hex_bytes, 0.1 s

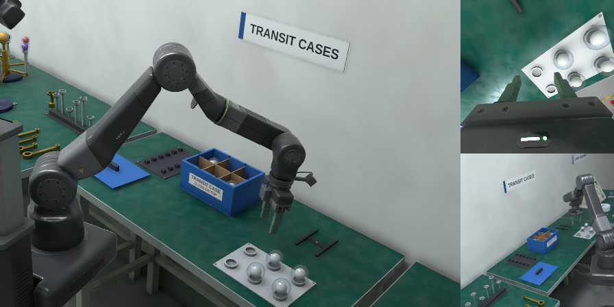R 200 816 1258, -9 100 0, 29 3 -96, 64. Base. Camera 1729, 5 44 90, 99 -11 0

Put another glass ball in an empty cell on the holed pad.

8388F38298007E28DD6B5800800800
